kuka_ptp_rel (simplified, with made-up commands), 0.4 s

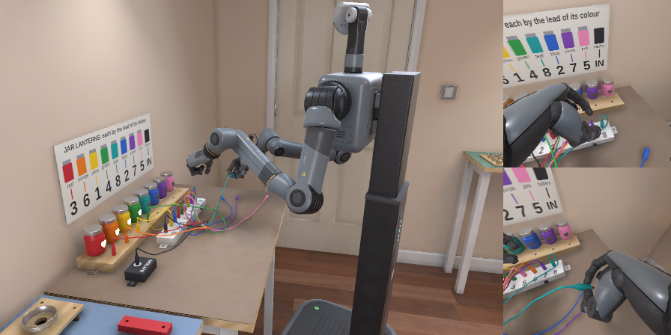R joints 11 14 -53 110 -3 -70 96, 477 88 110, 2 62 -78, 92 -31 -23, 0, tips 16 34 107, 25 55 109, 6 45 64, -14 42 57. L joints -5 21 -8 126 14 -72 54, 532 237 171, 21 -44 -87, -90 -44 1, 8, tips 24 -26 124, 25 -67 125, 6 -35 75, -12 -33 68. Torso joints 727. Base. Camera -282 1255 617, 48 -82 -31, -86 -50 1

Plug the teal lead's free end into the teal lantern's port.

R: PTP_REL {A1 -0.04, A2 0.09, A3 1.79, A4 -1.86, A5 2.05, A6 5.08, A7 2.14}
L: PTP_REL {A1 -4.29, A2 0.33, A3 -1.14, A4 2.75, A5 13.96, A6 9.38, A7 -10.50}
L: GRIP(8.0)
